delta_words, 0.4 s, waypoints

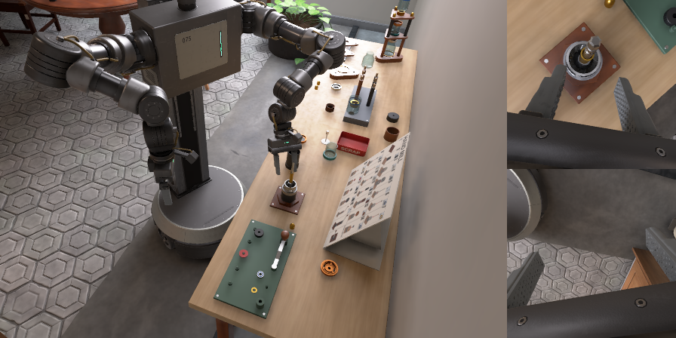R -229 802 726, 0 100 0, 10 0 -100, 110. L 147 900 907, 12 89 -44, -96 -1 -28, 53. Base. Camera 1764, 2 70 71, 100 -3 0

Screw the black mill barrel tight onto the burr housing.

R left 1 near 1 L left 36 up 4 away 79 tipaway 10 ccw 36 tipleft 6 open 11
